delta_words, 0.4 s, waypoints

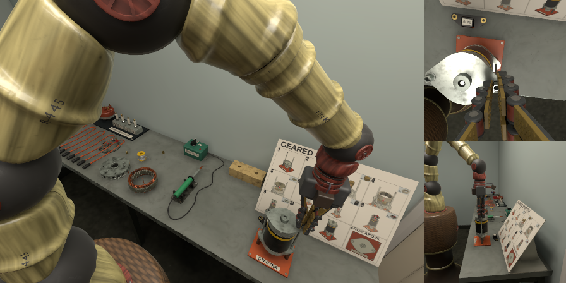R 260 501 313, 0 100 0, 94 0 -35, 6. Base. Camera 710, 1 60 80, 100 -2 0

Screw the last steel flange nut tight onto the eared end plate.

R right 1 away 1 cw 35 open 12 B500500500
